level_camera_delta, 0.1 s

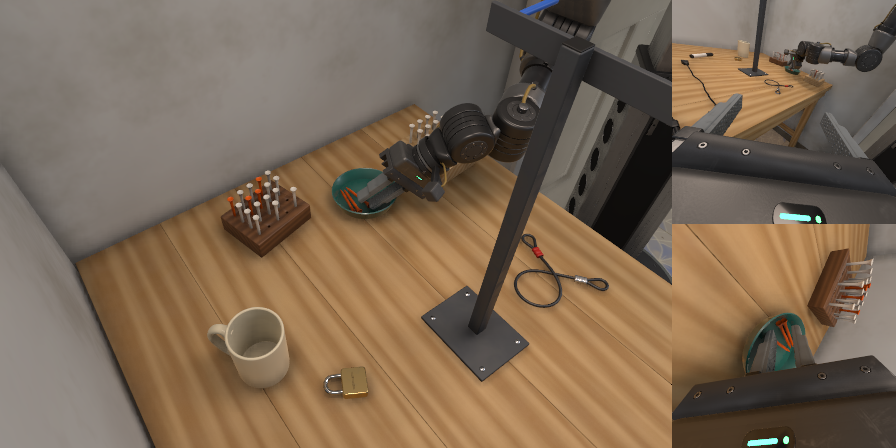R 42 646 635, -74 68 -1, -67 -73 -16, 22. L 716 559 359, -95 7 32, 31 -4 95, 110. Camera 683, -2 75 66, 100 3 0

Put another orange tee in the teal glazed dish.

R500499500500500500500 L500500500
